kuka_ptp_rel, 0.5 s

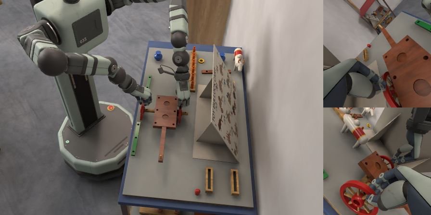R joints 116 19 52 119 32 22 -38, 449 -5 113, 1 1 -100, 77 64 1, 6, tips 11 27 104, 20 46 105, 4 45 105, -9 36 47. L joints 112 27 50 92 27 -1 -59, 577 85 123, 0 0 -100, -78 62 0, 0, tips 11 -35 104, 17 -40 105, 3 -41 104, -10 -42 102. Torso joints 737. Base. Camera 1074 -616 1171, -41 47 -78, 75 67 2

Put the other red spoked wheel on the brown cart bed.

R: PTP_REL {A1 -0.79, A2 1.44, A3 -0.73, A4 1.72, A5 -2.76, A6 4.64, A7 -2.23}
R: GRIP(0.0)
L: SET_thumb({thumb_x 0.7, thumb_y -2.8, thumb_z -1.2})
L: SET_index({index_x 0.5, index_y 1.9, index_z -1.0})
